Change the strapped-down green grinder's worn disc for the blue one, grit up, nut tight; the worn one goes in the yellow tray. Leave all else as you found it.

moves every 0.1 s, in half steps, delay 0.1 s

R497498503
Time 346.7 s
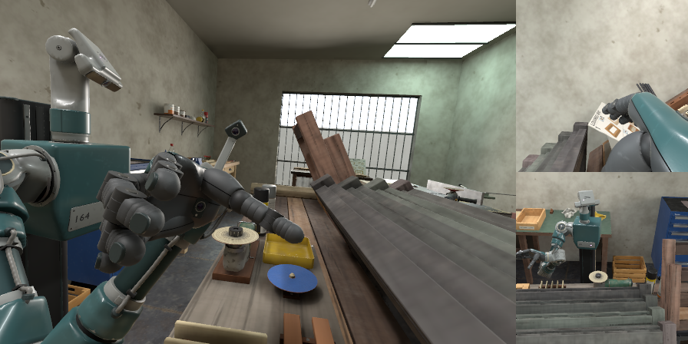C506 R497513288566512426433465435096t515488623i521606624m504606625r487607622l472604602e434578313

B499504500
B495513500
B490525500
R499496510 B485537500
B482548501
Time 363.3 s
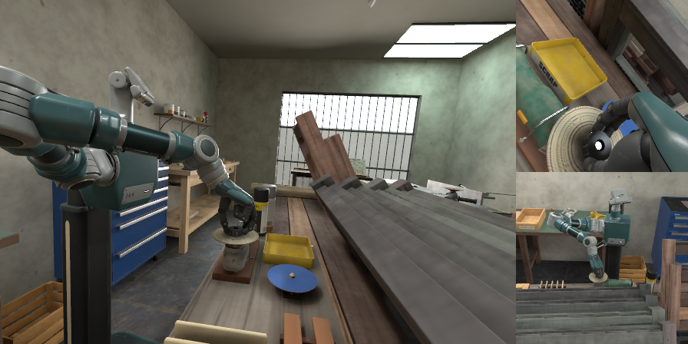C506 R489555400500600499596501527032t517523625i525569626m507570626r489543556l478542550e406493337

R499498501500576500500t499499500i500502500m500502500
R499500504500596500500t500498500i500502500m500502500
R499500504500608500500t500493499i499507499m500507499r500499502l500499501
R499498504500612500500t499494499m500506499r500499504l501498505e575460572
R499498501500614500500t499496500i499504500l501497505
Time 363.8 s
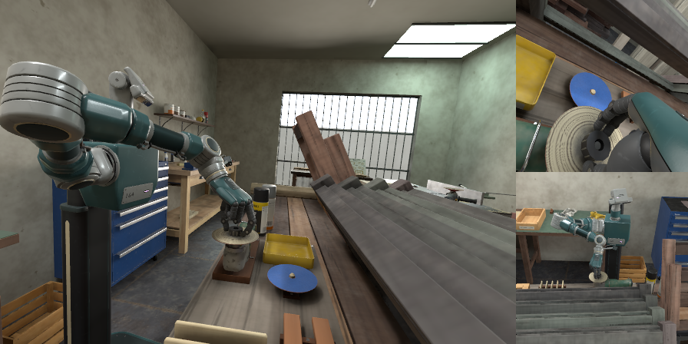C506 R489555400500600501587500451043t516518624i524575625m507575625r490542557l478542551e416490344

R499500501499614501500t499499500m500501500r500499506l501498505
R497500503499614501500t499501500l500500503e571490579
R497500503499614501500r500499504l500500503e557482582
R497500503499614501500r500499503e547482579
R497498503500616503500r500500502e540494566
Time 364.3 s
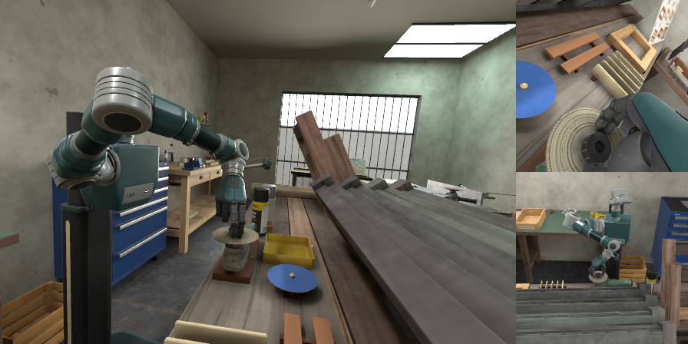C506 R489555400501600500502500400047t515516624i524578625m507578625r490541564l478539558e434484365

R497498503501616501500r500500501l501500501
R499500501500614500500
R499500501500612500500e525528514
R500500503500612500500
R499500501500614500500
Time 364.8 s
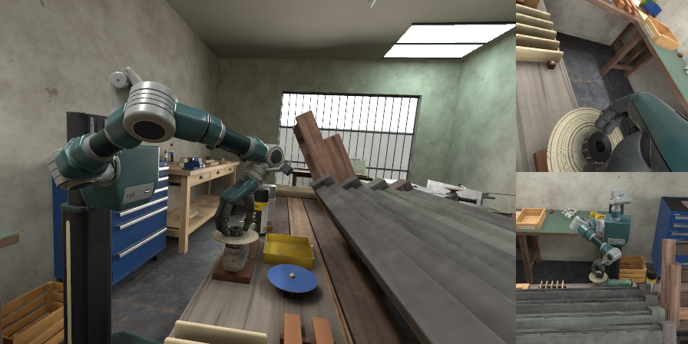C506 R489555400500600500414500449047t515516624i524578625m507578625r490540566l479539559e443486375

R497500500500614500500e495518473
R497500500501612499500
R497498503501612499500
R499500501501614499500t500501500i500498500m500498500
R499500501501614499500t500507500i500493500m500493500e444508425
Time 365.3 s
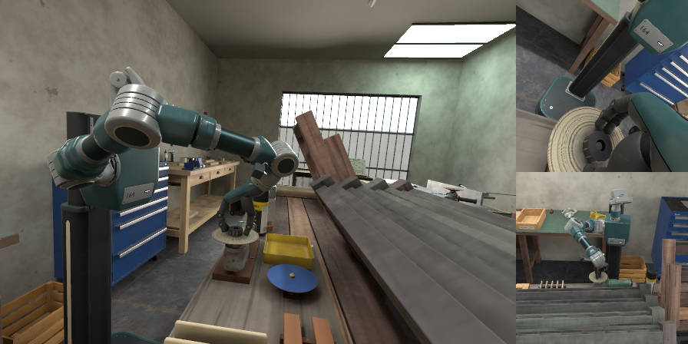C506 R489555400500600499412500548046t515516624i524577625m507578625r490540566l479539559e440490367

R497498503501610499500t500512500i500488500m500488500
R497498503501576499500t500511500i500489500m500489500e451502447
R499498504501532499500t501504499i500498499m499498499
Rt503517495i499494497m499492496r500500497l500500498
Rt505532488i498487495m499486493
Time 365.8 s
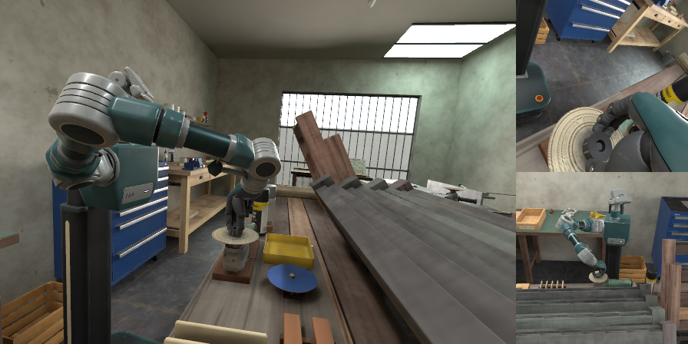C506 R489555400499600500460500592032t515523624i524569625m506571626r490540566l479539559e428490353

R499498501500498497500t504533487i498484495m499485493r500500497l501500497
R497496503499464499500t503530490m500484495r500500497
R497496503499418499500t502526491i497485496m500486495l501501498
R499496501500392500500t502524493i498486497m500487496r500500497l500500498
R499496501500386500500t501523493i498487497m500488496l500500498
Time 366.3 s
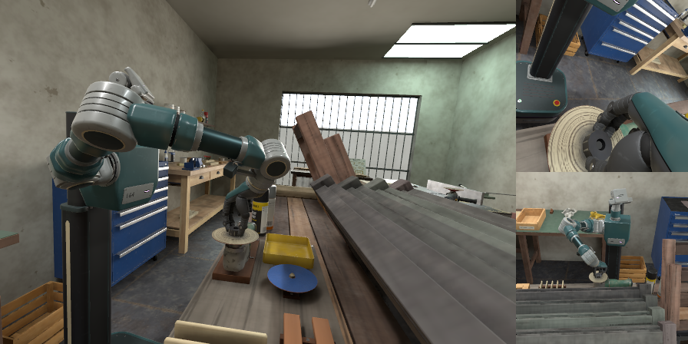C506 R489555400500600500428500570029t516525624i524569625m506570625r490540561l479540555e433492357

R499498501497386500500t501522493i498488497r500501497l500500498e547502564
R497498503497386500500t501521494m500489496r500501497l500501498
R499496501497386500500l500501498e521482549
R499498501499386501500t501521494i498489497r500501498e508468542
R497498503497386500500e496456534
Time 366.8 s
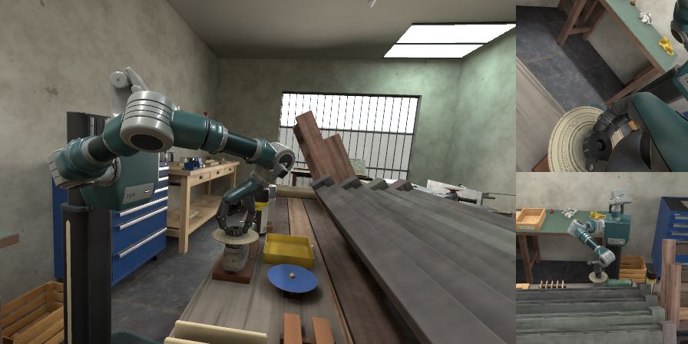C506 R489555400500600500404500473030t515525624i524569625m506570625r490541557l478541552e443492371

R497496503499386499500t501521494m501490497r500501499l500501499e484450521
R497496500500388500500r500501499
R497498500499388501500e471468484
R497498500499386501500t501521494i499490498m500491497r500501499
R497498500500386500500
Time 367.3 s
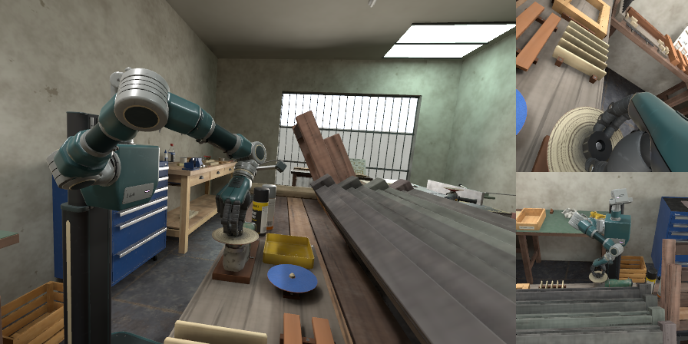C506 R489555400500600500474500403030t515524624i523568625m506569625r490542556l478542551e438481374

R497498500500388500500
R497498500500388500500
R499498501500386500500
R499498501501386499500
R497498500501388499500
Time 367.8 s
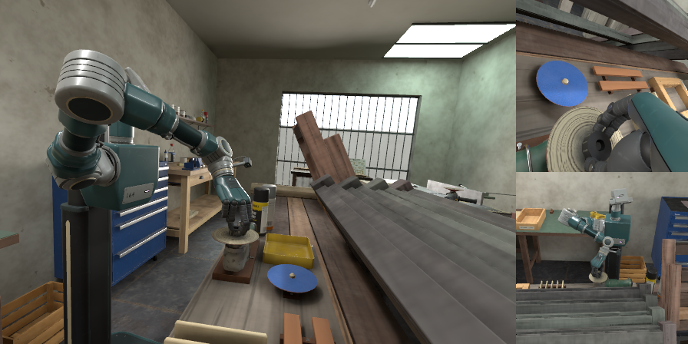C506 R489555400499600500571500429030t516524624i524568625m506569625r490543555l478542551e425480357

R497498500500388500500t499521494e423546421
R499498501500396500500
R499498501501406499500
R500498500503422500500t499513496i499493498m500494498
R500498500503454500500t500503500i500498500m500498500e479520481
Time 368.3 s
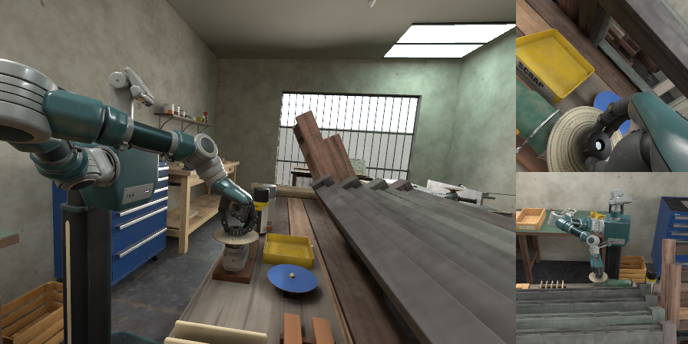C506 R489555400500600499599501515030t515524624i524569626m506570625r490543555l478542551e408491339

R500498500503494500500t501499500i500501500m500501500
R500498500503540500500t500499500i500501500e510494507
R499500501503574500500t500498500i499502500m500502500
R499500504500594500500t500498500i499502500m500502500
R500498503500606500500t500494500i500507500m500506500r500499502l500499501
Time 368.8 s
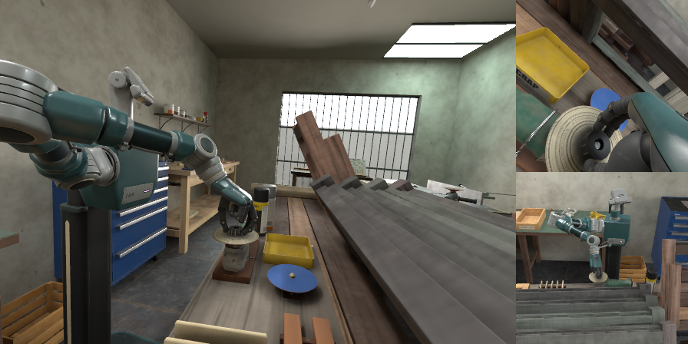C506 R489555400500600500600500501035t516522624i524571626m506571625r490543555l478542551e408491339

R500498503500612500500i500506500r500498506l501498505e574456573
R500500503500614500500r500499504l500499504
R497500503499616501500t499499500r500497504l501498504
R497500503499616501500r500499505l501499504e570486583
R497500503499616501500i500499500l501500504
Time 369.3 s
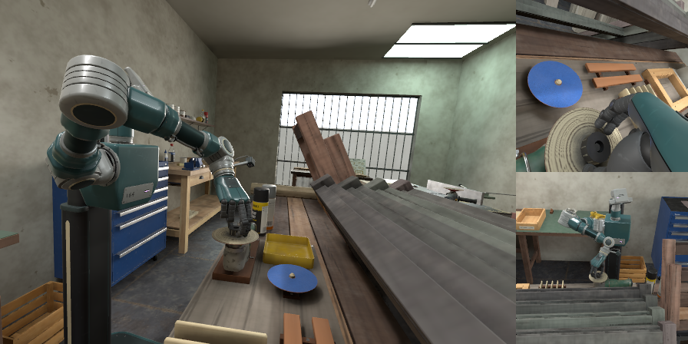C506 R489555400500600500546500411047t515516624i524578626m506577626r490540561l479539556e427482357

R497500503500616503500r500501503
R497500503501614501500r500500502e547508559
R497500503501614501500l500500501
R499498504500614500500
R499502501501614501500e526528519
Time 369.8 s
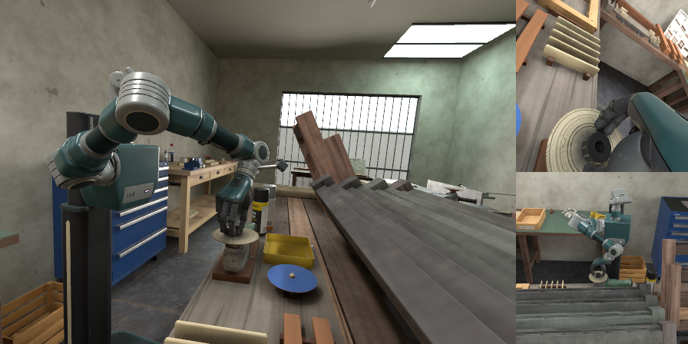C506 R489555400500600500446500416046t515516624i524577626m506577626r490540566l479539559e440483373

R499500501501614501500
R497498503500614500500
R499500501500614500500
R499500501500612500500e489516465
R499500501500612500500
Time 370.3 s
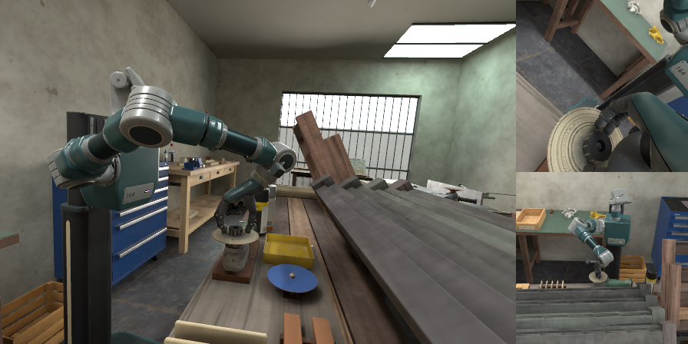C506 R489555400500600500400500505046t515516624i524577626m506577626r490540566l479539560e443489373

R497498503501614499500t500501500i500498500m500499500
R497498503501614499500t500506500i500492500m500493500e447508425
R497498500501614499500t500512500i500488500m500488500
R499500501501584499500t500512500i500493500m500489500
R499498504501540499500t500499500i499497499m500499499
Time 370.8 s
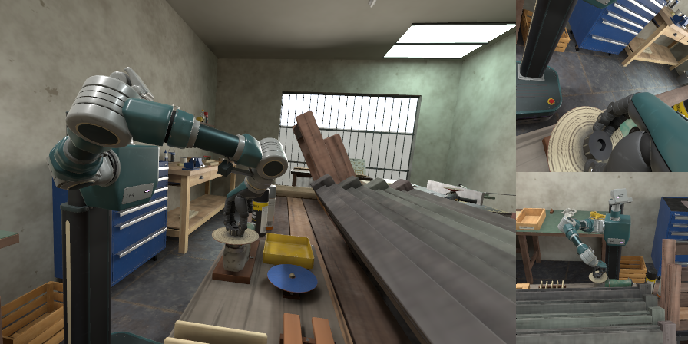C506 R489555400499600500452500588033t515523625i524570626m506571626r490540566l479539560e431490357

R502500504t501506498i499494498m500495497r500501499l500500499
Rt502515496i498491498m499491496r500500497l500500497
Rt502521494i498489497m499490496
R499498501500470497500t501519495r500500497l501500497
R499498501500426497500t501520494i499487496m500488496r500500497l501501498
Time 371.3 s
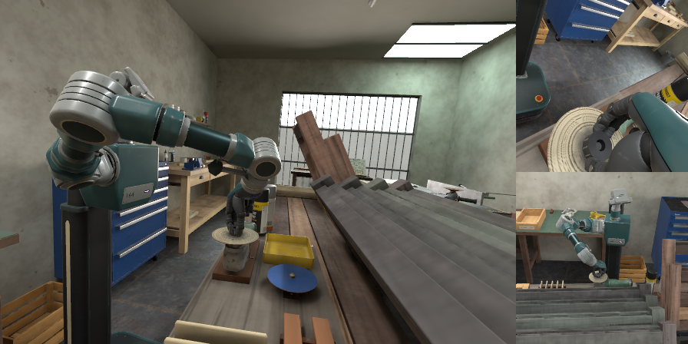C506 R489555400499600500458499591030t516524624i524569626m506570625r491540563l479539557e428489354

R500500503499396499500i499487497l501501498
R500498503499386499500t500518495i499488497m500490497r500500497l500500498
R499498501499384499500t500520495i498488497m500489497l500500498
R499498501497384500500r499500497l500500498
R499498501497384500500l500501498e525488550
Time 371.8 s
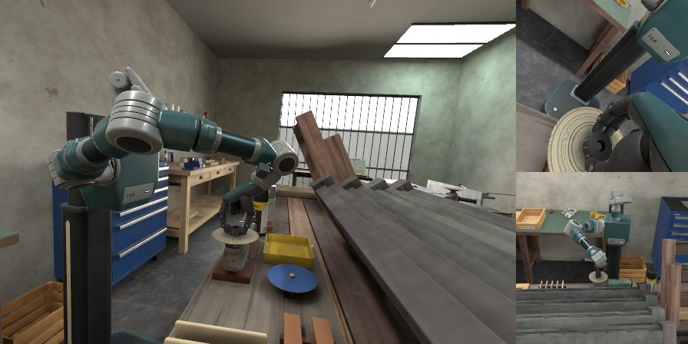C506 R489555400500600501402500520030t515524624i524568625m506569625r491540559l479540554e441493366

R500498503497384500500t501521494r500501498e509464546
R499498501499384499500
R499498501500386500500r500501499l500501499e487452523
R499498501499386501500e477450514
R497498503497386500500t501518495i499491498m500491497r499501499
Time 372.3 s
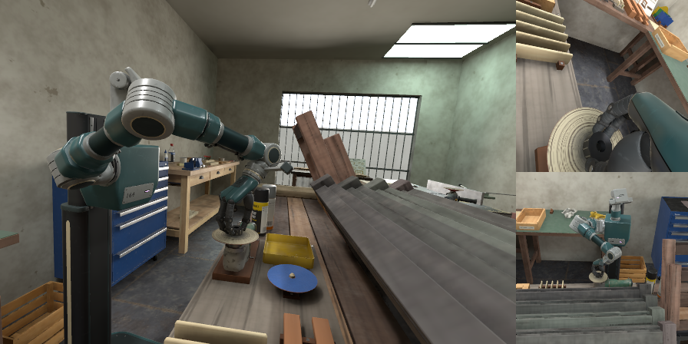C506 R489555400500600501434500425030t515523624i524567625m506569625r490541557l478541552e442485375

R497498503499386499500t501520495i499490498m500490497
R499500501500386500500t500522494i498489497r500502499e457478455
R497500500500386500500e452494437
R496500502500386500500
R496500502500386500500
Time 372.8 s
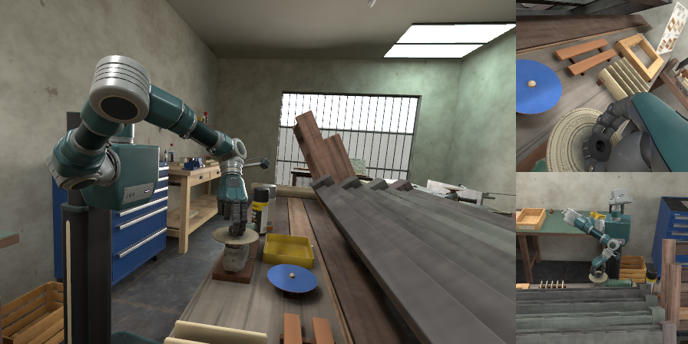C506 R489555400499600500532500405030t515523624i524567625m507568625r490543556l478542551e432478367

R496500502500386500500
R497500500501388499500
R497500500501388499500e421544417
R497500500501392499500
R497500500500402500500
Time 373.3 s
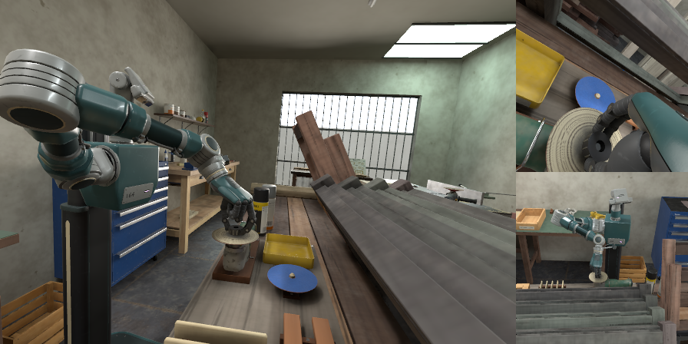C506 R489555401499600499598500479030t516523624i524568626m507569626r490543556l478542551e414485345

R499500499501416499500t500517496i499492498m499492497
R499500499501448499500t500505499i500497499m500497499
R499500499503486500500t500499500i500501500m500501500
R499500499501532501500t499498500e508510500
R499500499501568501500t499498500i499501500m500502500e527504512
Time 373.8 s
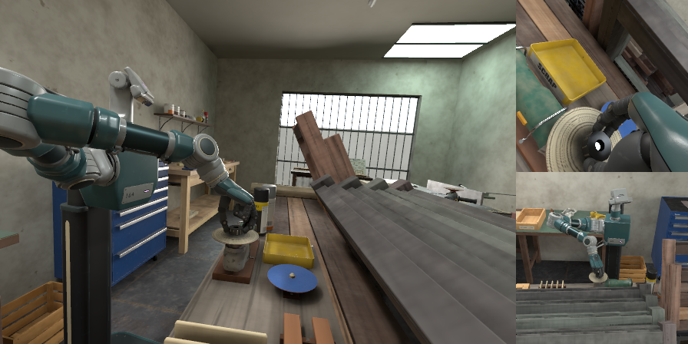C506 R489555400500600500597500525033t517522624i524570626m507570626r490543556l478542551e406493337

R499500501500590500500t499498500i499502500m500502500
R499498504500604500500t500495500i499506500m500506500r500499501l500499501
R499498504500612500500i500507500m500506500r500499502l500500503e575456569
R500498503500614500500t499497500i500505500r500498506l500498505
R500498503497614500500r500499504l500499503
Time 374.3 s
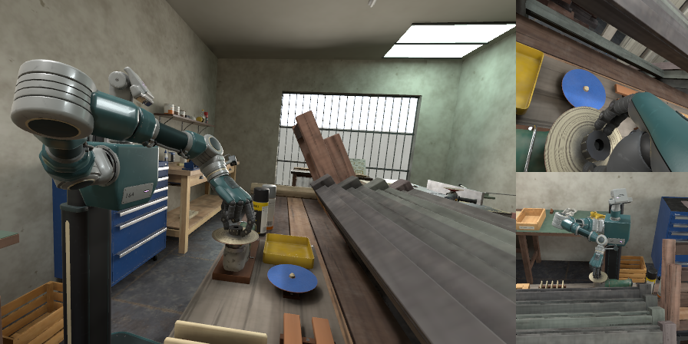C506 R489555400500600501580501441045t516517624i524577626m507577626r490542558l478541553e418488347

R499500501499614501500r500497504l501498504e572484582
R497500503499614501500i500499500r500498503e562486581
R497500503499616501500r500499503l501499503e550484578
R497498503501616501500e543488572
R500498503501614501500r500501501
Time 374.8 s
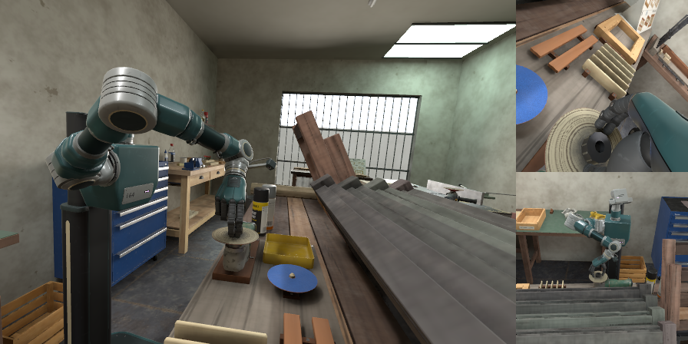C506 R489555400500600500489500401046t515516624i524577626m507578626r490539564l479539559e435483367

R499498501500614500500r500501501l500500501e533518535
R499500501500614500500r500501501
R499500504500614500500r500501501
R497500503501612501500
R499500501500612500500e499520480
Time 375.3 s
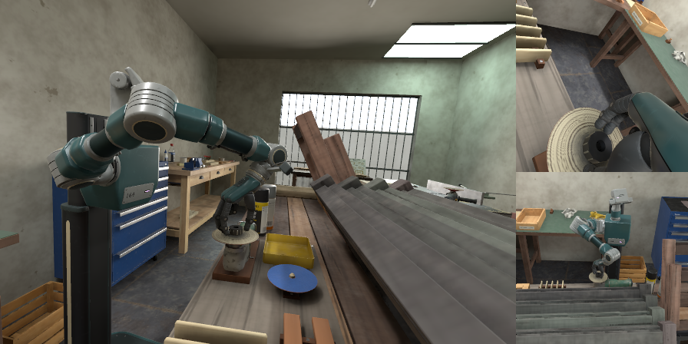C506 R489555400500600500408500460046t515516624i524577626m507578626r490540565l479539560e443487375

R497500500500614500500
R499498501501614499500
R499498501501614499500e464500445
R499500501501614499500t500505500i500494500m500494500e450502433
R497498503501614499500t500511500i500488500m500488500e438510419
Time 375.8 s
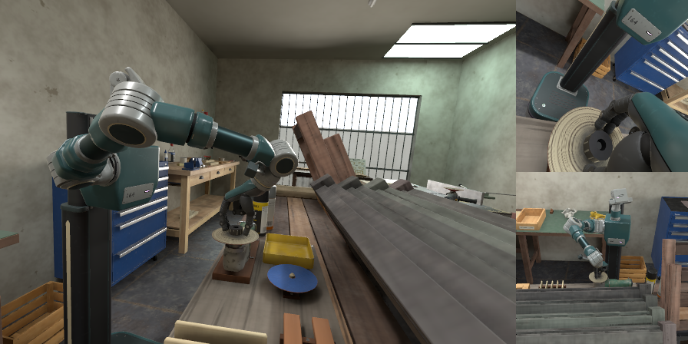C506 R489555400499600499419500559046t515517624i524577626m507577626r490540566l479539560e438489365

R496498502501592499500t500512500i500491500m500488500
R497498503501548499500t500502500i500498499m500498499
R500498503500514497500t502505498i499496498m499495497l500500499
Rt503513496i499492497m499491495r500500497l501500497
Rt503520494i498489497m499489496
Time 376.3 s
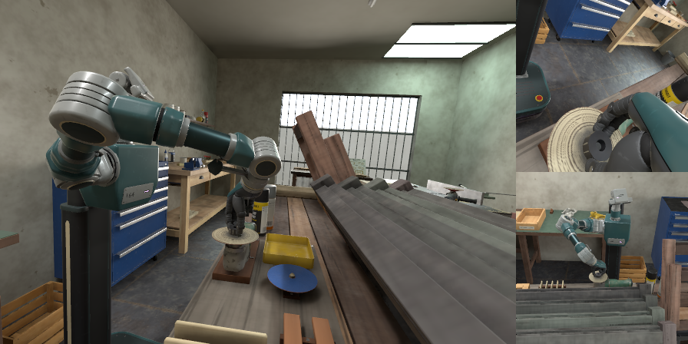C506 R489555400499600500460500592032t515523624i524569625m506571625r490540565l479539559e428490353

R499498501500480500500t502519495r500500497l501501497
R499498501499436499500t502519495i498488498m500489497r500500497l501500497
R500498503499400499500l500500498
R500498503500388500500t501519495i499488497r499500497l500500498
R499498501499386501500r499500497l500500498
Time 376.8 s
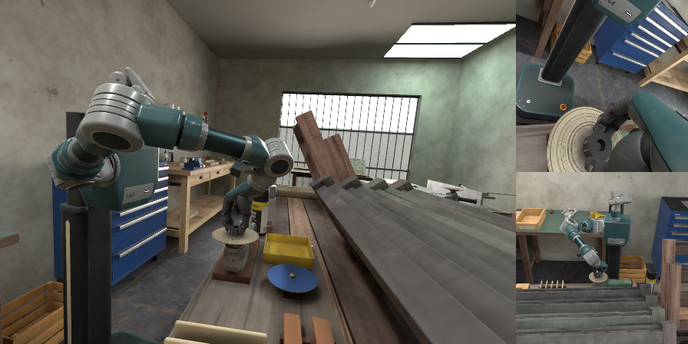C506 R489555400500600500420500560030t516524624i524569626m506569625r491540561l479539555e435492359

R499498501497386500500e538498559
R499498501497386500500r500501498l500501498
R499498501499386499500e512468546
R499498501499386499500
R499498501497386500500t500520494r500501499l500501499e490454526
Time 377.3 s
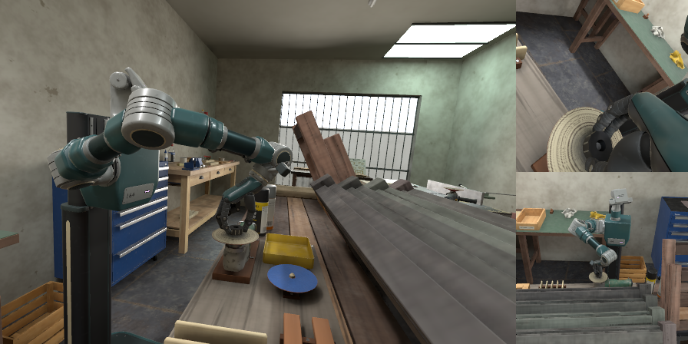C506 R489555400500600501408501462030t515524624i524568625m506569625r490541557l479540552e443490373

R499498501499386501500e478448515
R499498501499386501500
R499498501500386500500m500491497r500501499l500501500
R497498500500388500500e458478457
R496498502500388500500e453492441
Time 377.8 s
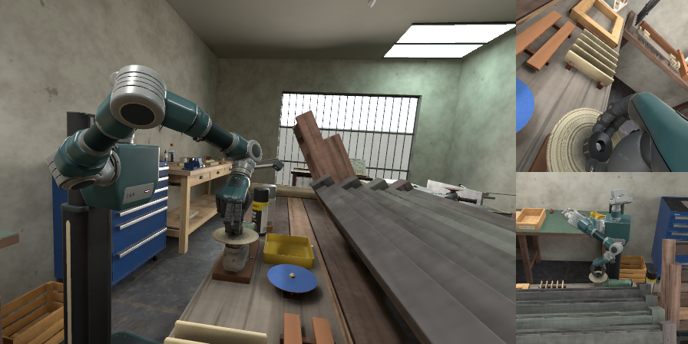C506 R489555400500600500487500401030t515523624i524567625m506569625r490542556l478542551e437480373

R496498502500388500500
R497498500500386500500
R497498500500386500500
R497498500500388500500
R497498500501388499500e421542417
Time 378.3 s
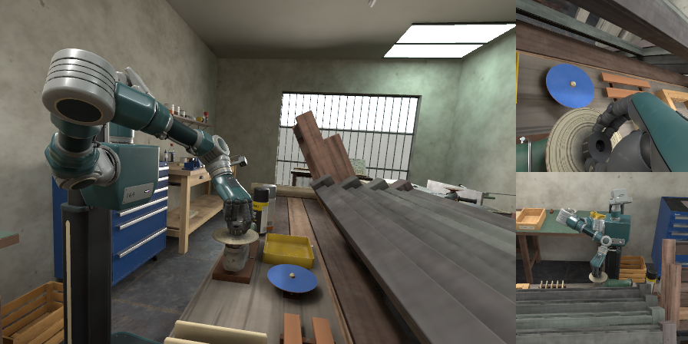C506 R489555400499600499579500439030t516523624i524567625m506568625r490542556l478542551e422481354

R497498500501392499500
R497498500501402499500
R497498500503412500500t499517496i498491498m500493498
R499498499503440500500t499507499i499496499m500497499
Rt500499500i500499500m500499500
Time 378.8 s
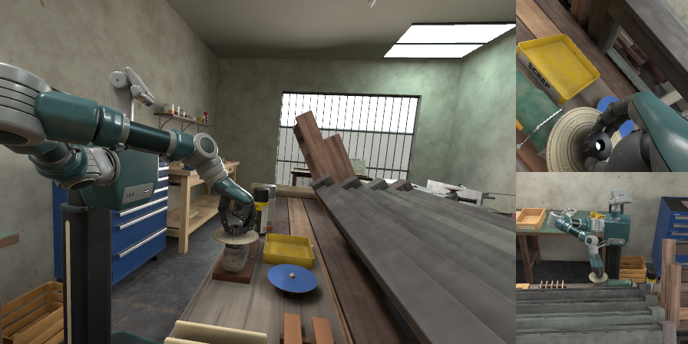C506 R489554400500600499597500523030t516524624i524569625m506569626r490542556l478542551e406492338

R500498500500522500500t500498500i500501500m500501500
R500500500501562501500t499498500i500501500m500501500
R499500501501584501500t500498500i500502500m500502500
R500500503501598501500t500496500i500504500m500505500r500500501
R500500503500610500500t500494500i499507499m500506499r500498503l500500503
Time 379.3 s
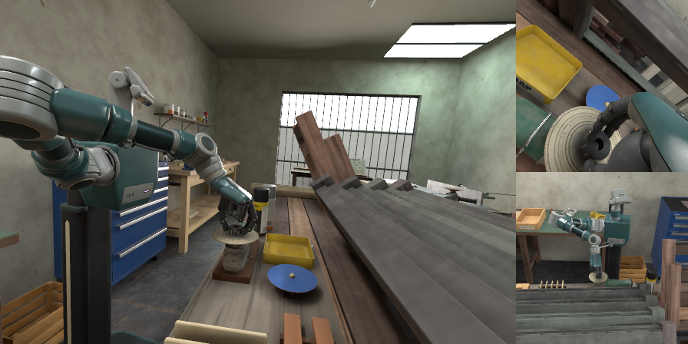C506 R489554400500600500599500484036t516521624i525572626m506572626r490542556l478542551e409490340

R500498503500614500500t499496500i499505499r500498506l501498505e577458581
R499498504500616500500i499502500m500502500r500499504l501497504
R497498503499616501500l501498504
R497500503499616501500r500500502l500499504
R499500501499616501500l500500503e560504571
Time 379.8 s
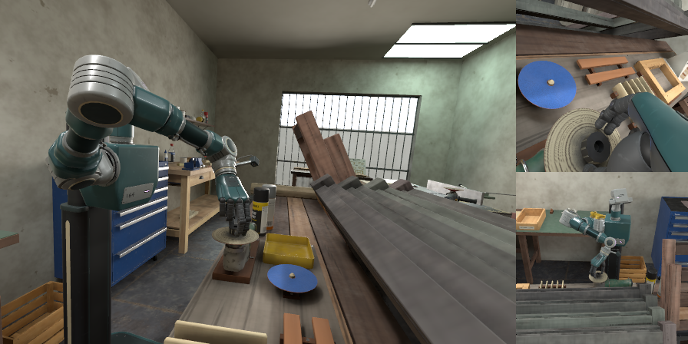C506 R489554400501600500537500407046t515516624i523577625m506577625r490541561l479539557e428481360

R497502503500614503500r500500502e550506564
R497500503501614501500r500500502e542508555
R499500504501614501500r500500502
R499500504500614500500r500500502
R499500501500614500500
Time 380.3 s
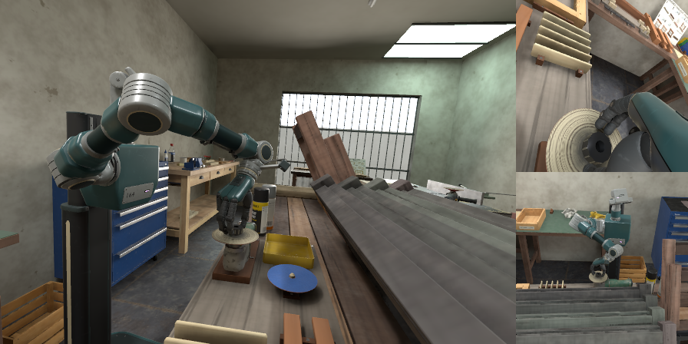C506 R489554400500600500438500422046t515516624i523577625m506577625r490540565l478539559e440483374

R497500500500614500500e513524498
R497500500501614501500
R497498503500612500500
R499500501501612499500
R499500501501614499500e468500449
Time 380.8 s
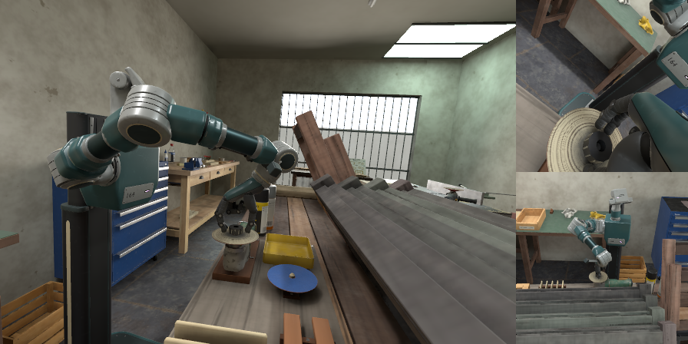C506 R489554400500600499401500514046t515516624i523577625m506577625r490541566l478539559e442489372

R499500501501614499500t500503500i500497500m500496500e455500437
R497498503501614499500t500509500i500491500m500491500e443512420
R497498503501602499500t500512500i500488500m500488500
R497496503501562499500t500510500i500495500m500495500
R500498503500522497500t500501499i500498499m500497498
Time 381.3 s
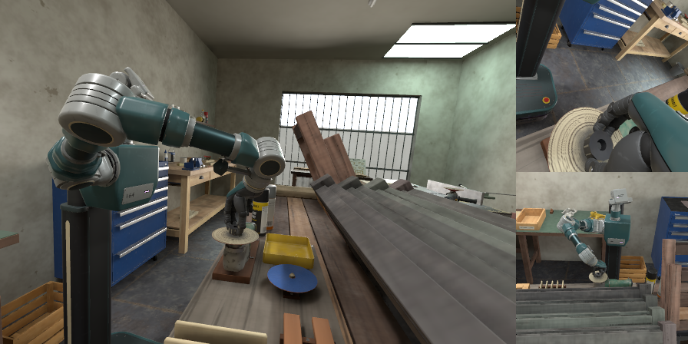C506 R489554400499600500456500590032t515523624i524570626m506571627r490541566l478539559e430490355

Rt502509497i499495498m500493496r500500498l500500498
Rt502512497i499493498m500492497r500500497l501500497
R499498501500490500500t501515496i499492498m500491497
R499498501500450500500t501517496i499491498m500490497r500500497l501501497
R500498503499408499500t501517495r500500497
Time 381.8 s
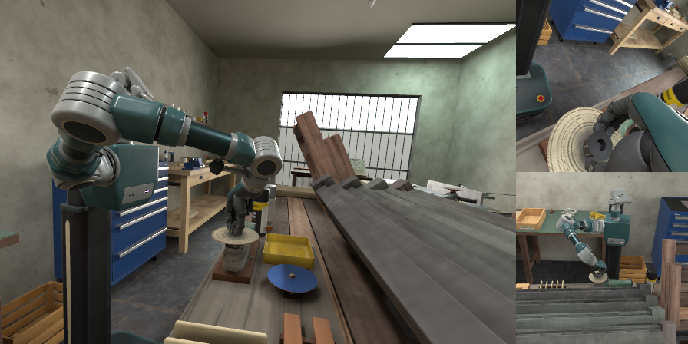C506 R489554400499600500454500589031t516525624i524570625m506570625r490540563l479539556e428489354

R500496503499388499500t500510498i499494499m500493498l500500498
R497496503500386500500t500512497i499492498m499492497r500500497l500500498
R497498503500386500500t500515497i498491498m499490497l500500498e541500559
R499498501499384499500t500517495i499490497r499501497l500501498
R497496503497384500500i499491498l500501498e516476547
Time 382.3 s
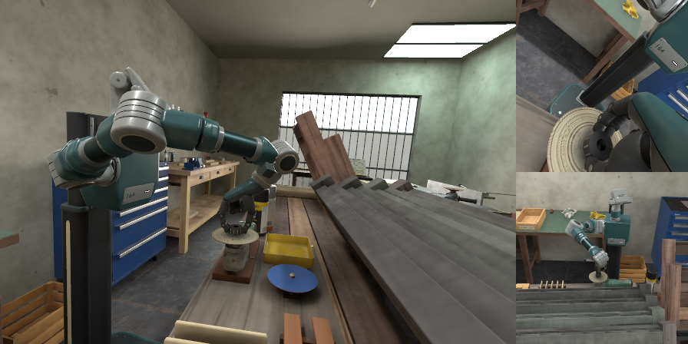C506 R489554400500600501400500509031t516524624i524569625m506570625r491540559l479540553e441493368

R497496503497386500500t500520495i499489498m500488497e505464539
R497496503497386500500r500501499l500501499e491458527
R499496501499386499500e480450516
R499498501500384500500
R497498503499384499500t500521494m500490496r500501499e468468479
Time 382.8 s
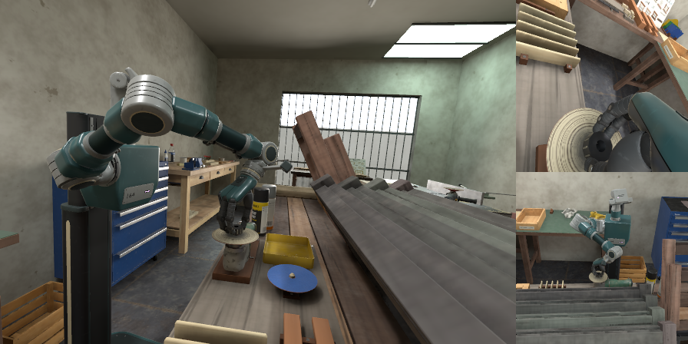C506 R489554400500600500442500419030t516523624i524568626m506569626r490542557l478542551e441483376

R499498501499386499500
R497498503500386500500
R496498502500386500500
R496498502499386499500
R496498502499386499500
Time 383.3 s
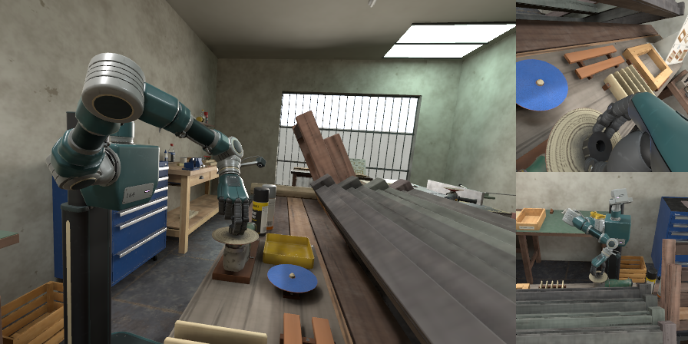C506 R489554400499600500542500409030t516523624i524568626m506568625r490543556l478542551e430478365

R497498500500386500500
R497498500501386499500t498521494
R497498500501390499500e424548423
R497498500501398499500
R497498500501406499500
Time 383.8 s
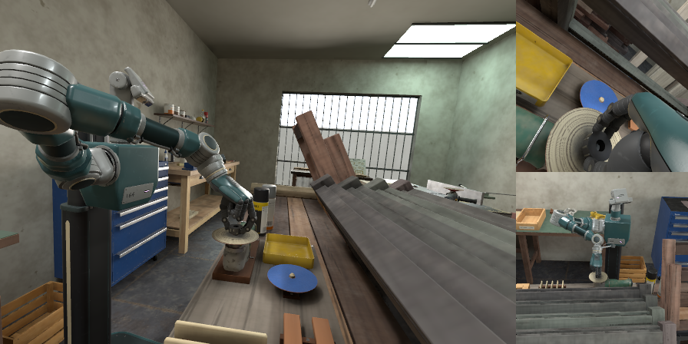C506 R489554401499600499599501488030t517524624i524568626m506569626r490543556l478542551e412486344

R499498499501430499500t499511498i499495499m500495499
R499498499501464499500t501500500i500499500m500499500
R500498500501508499500t500499500i500501500m500501500
R500500500501550501500t499498500i500501500e516500506
R499500501501576501500t499498500i500502500m500502500e536508514
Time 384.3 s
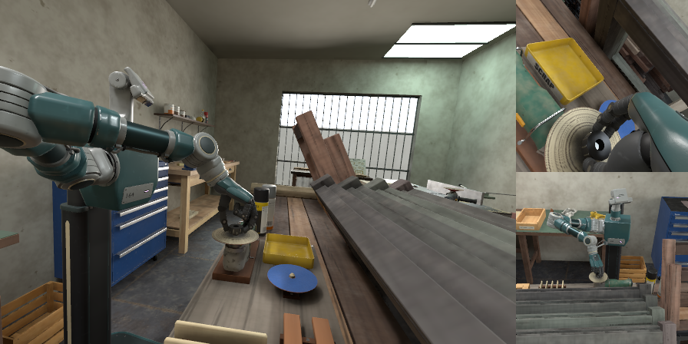C506 R489554400500600499598500520034t517522624i524570626m506570626r490543556l478542551e406493337

R497500503500594500500t500497500i500502500m500502500
R499498504499606499500t499494500i499507499m500507499r500500503l500499503
R500498506499612499500t499496500r500499504
R499500504500614500500i500504500r500498507l501498506e577460581
R499500501500616500500e572462587
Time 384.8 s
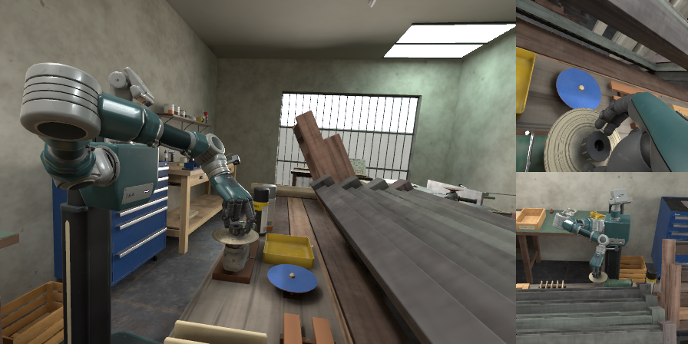C506 R489554400500600500576500435046t516517624i524578625m506577625r490542559l478541554e420489348

R499498501499616501500t499500500r500500503l500500503
R497498503499614501500i500499500r500500502l500500502e557482582
R497500503500614503500r500500502l500500502e546482577
R497498503500614500500e538490568
R499498501500614500500r500500502
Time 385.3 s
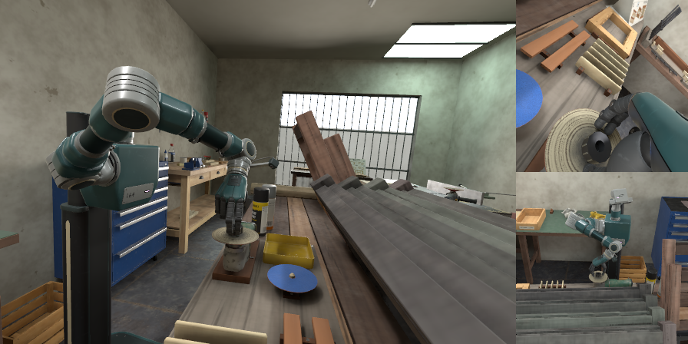C506 R489554400500600500481500402046t515516624i524577626m506578625r490541565l478539559e436482369

R499500501501614501500
R499500501501614501500e525528514
R499500501500614500500
R499498501500612500500
R499500501500612500500
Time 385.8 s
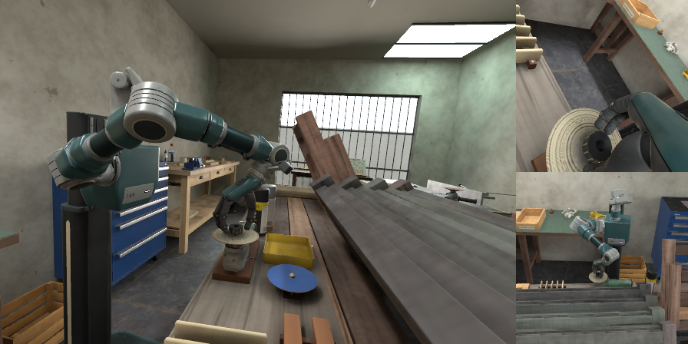C506 R489554400500600500405500468046t515516624i524577626m506578625r490541566l478540559e443486375

R499500501500614500500e484510464
R497500503501614499500
R497498500501614499500t500502500i500498500m501499500
R497500500501614499500t500507500i500492500m501493500e447512422
R497500503501610499500t500512500i500487500m500489500
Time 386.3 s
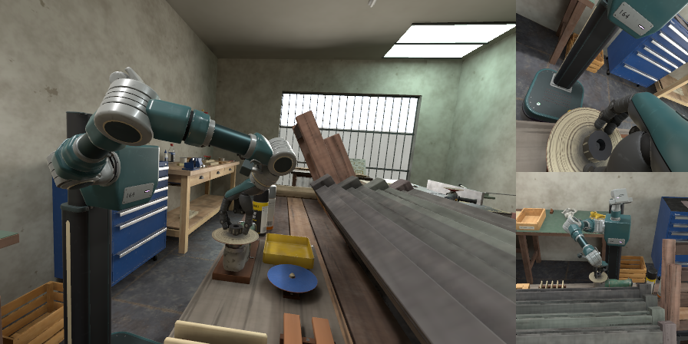C506 R489554400499600499424500565044t515517624i524576626m506577625r490541566l478540559e437488364

R497498503501576499500t500511500i500494500m500489500
R499496504501532499500t500504500i499499499m500501500
Rt502505498i499495498m500496498r500500499
Rt502514496i498490498m499492497r500500497l501500498
R499498501499496499500t502521493i498486497m499489496
